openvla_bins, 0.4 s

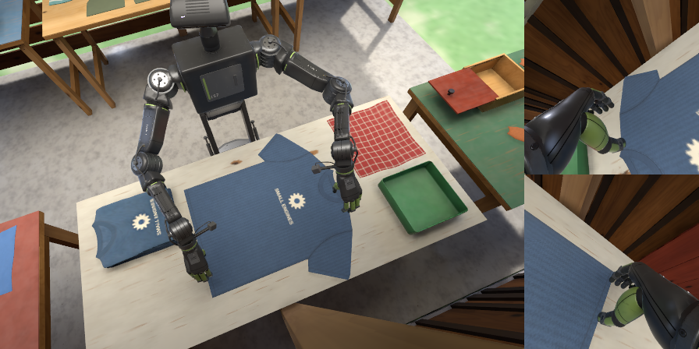R -219 354 1021, 5 43 90, 34 84 -42, 64, tips 14 7 125, 21 86 126, 4 87 125, -12 87 122, -27 88 109. L 296 97 990, 4 43 90, -36 -84 41, 64, tips 15 -7 124, 21 -86 126, 4 -86 125, -12 -88 122, -28 -90 109. Base. Camera 1138, -4 -43 -90

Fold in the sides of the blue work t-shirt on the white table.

129 134 140 128 128 128 171 128 128 128 128 128 128 128 128 128 128 128 128 128 128 128 151 153 175 128 129 128 171 128 128 128 128 128 128 128 128 128 128 128 128 128 128 128 128 128 128
